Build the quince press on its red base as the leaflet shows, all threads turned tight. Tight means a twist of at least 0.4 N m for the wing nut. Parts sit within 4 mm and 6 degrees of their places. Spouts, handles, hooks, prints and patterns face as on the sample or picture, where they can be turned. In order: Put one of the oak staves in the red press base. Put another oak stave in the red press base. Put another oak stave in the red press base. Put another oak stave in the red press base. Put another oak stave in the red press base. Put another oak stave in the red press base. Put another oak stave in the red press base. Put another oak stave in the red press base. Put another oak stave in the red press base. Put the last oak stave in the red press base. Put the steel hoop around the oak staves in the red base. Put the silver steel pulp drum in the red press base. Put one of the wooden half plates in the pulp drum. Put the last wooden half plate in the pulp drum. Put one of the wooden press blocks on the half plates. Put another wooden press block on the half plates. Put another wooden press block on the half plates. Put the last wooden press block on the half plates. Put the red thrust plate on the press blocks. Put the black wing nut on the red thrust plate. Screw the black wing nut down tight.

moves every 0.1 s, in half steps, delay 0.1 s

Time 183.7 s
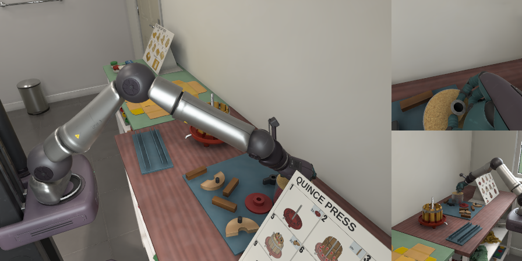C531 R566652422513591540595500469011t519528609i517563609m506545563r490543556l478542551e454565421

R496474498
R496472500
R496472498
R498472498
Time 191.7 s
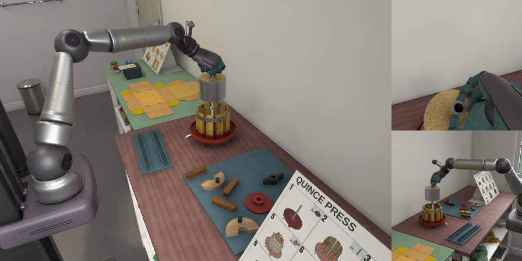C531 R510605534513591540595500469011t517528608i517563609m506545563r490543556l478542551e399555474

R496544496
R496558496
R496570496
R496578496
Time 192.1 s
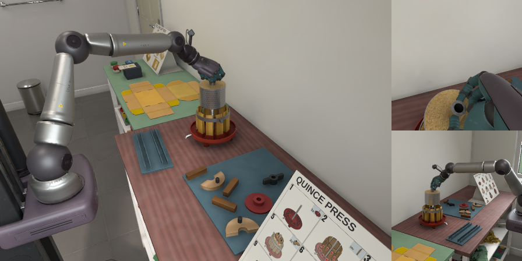C531 R509614534513591540595500469011t517528608i517563609m506545563r490543556l478542551e398556476

R496580496
R497580494
R497580494
R497576494
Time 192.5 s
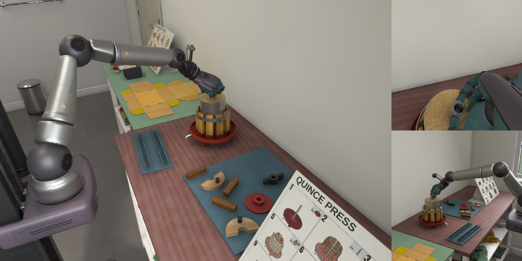C531 R509630534513591540595500469011t517528608i517563609m506545563r490543556l478542551e398560479

R498572496
R498558496
R498540496
R497526494
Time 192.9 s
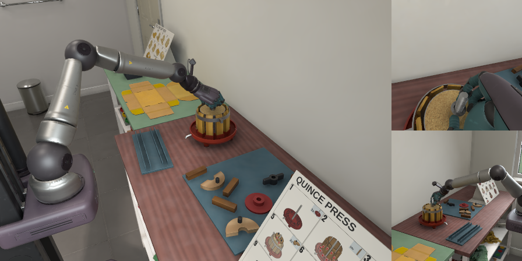C531 R509643534513591540595500469011t517528608i517563609m506545563r490543556l478542551e400565483

R497516494
hold
hold
R499496494
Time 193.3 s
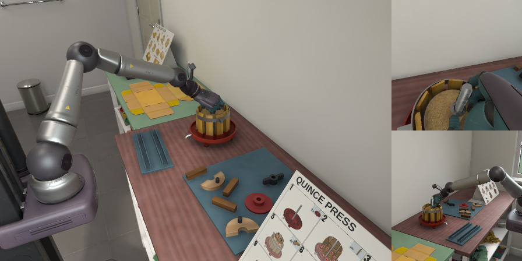C531 R509647534513591540595500469011t517528608i517563609m506545563r490543556l478542551e400567485

R499496494
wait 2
R500502496t501511495i502489494
Rt499500500i500499500
Rt500498500i500502500
Rt500496500i500505500
Rt500492500i499511499m500499503r500499502l500499501
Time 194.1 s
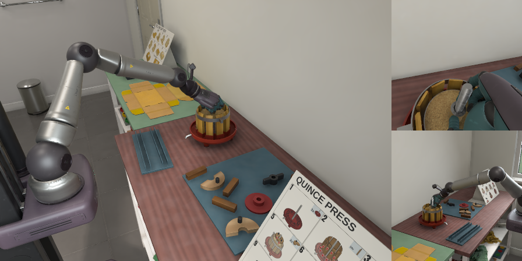C531 R509647534514591540595499469012t516527609i517563610m506545563r490543556l478542551e401567485

R498502496t499492498i499508499m500499507r500497503l501497503
Rt499496498i499504499m500498507r500498506l500499504
Rt500502498i500500499m500500506r500499504l501499503
R498490498m500500504l500501504
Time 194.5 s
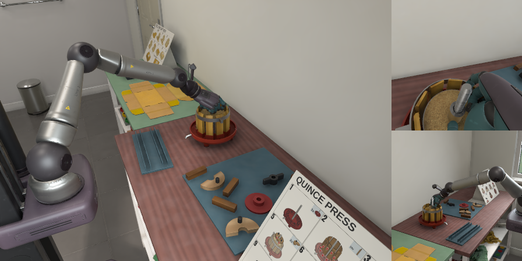C531 R509647534513591540595500469024t516518607i516573608m506543569r490540559l478539553e401567485

R498474498m500500503r500500502l501499504
R500446498m500500502r500500502l501499504
R498420496r500500502
R501400488r500500502
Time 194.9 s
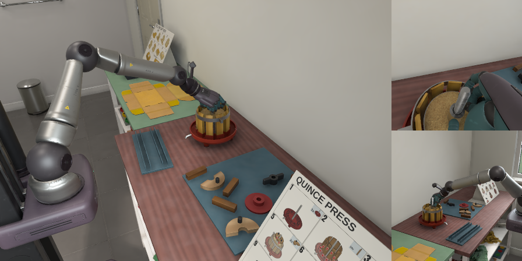C531 R509644534513591540595500469021t516522606i517572608m506543573r490540563l479539558e400566484

R504390476498498500500r500500502l500500501
R511394451492498503500t500502499i500498499r500500502
R519408422488498505500t501508498i501492497m500500498r500500499l500501498
R523428399484496505500t500503499i500497499m500500501r500500501l500501500
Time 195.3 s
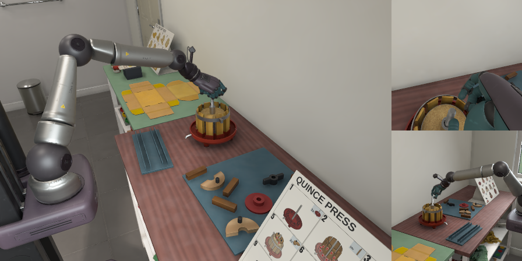C531 R510627531513591539595500470020t516522606i517572607m506543574r490540565l479539560e399558478

R525448385482494506500t501509498i501492497m500500498r500500498l500500498
R527462377482494506500t500499501i500499501m500500501r500500501l500500501
R528474373480494506500t501505499i501493499m500500498r500500498l500500499
R528482371480496506500t500496502i499504503m500500502r500500502l500500501
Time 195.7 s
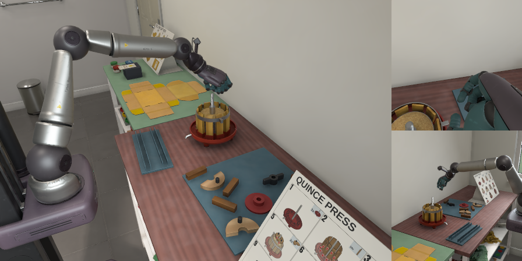C531 R514616512509595530596500472009t517530605i518564605m506543572r490540564l479539558e402550468

R528488373480496504500i499504502e519480464
R528492373480494504500e521484466
R528496371480494504500
R530496371480494506500
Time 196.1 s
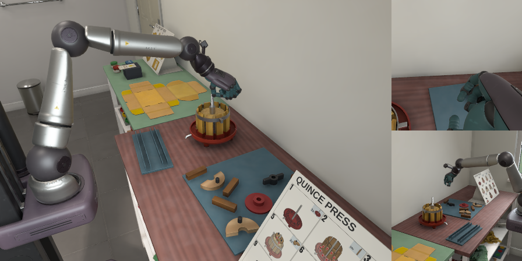C531 R519614490505598519597500475014t517526606i517568608m506543574r490540566l478539559e405546460

R530498371480496506500
R528498373480494504500
R528498371480494504500
R528498373480494504500
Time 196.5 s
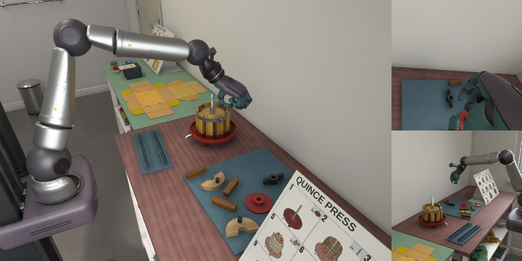C531 R524614468501600507598500478015t517526606i517568608m506543574r490540566l478539559e410544454

R527498379482496504500
R523498397484496501500
R517498420488498501500
R509498449492498501500
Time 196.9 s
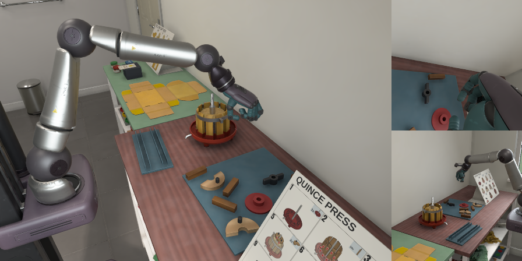C531 R529614447499600496598500481015t517526606i517568608m506543574r490540566l478539559e415543449

hold
hold
hold
hold
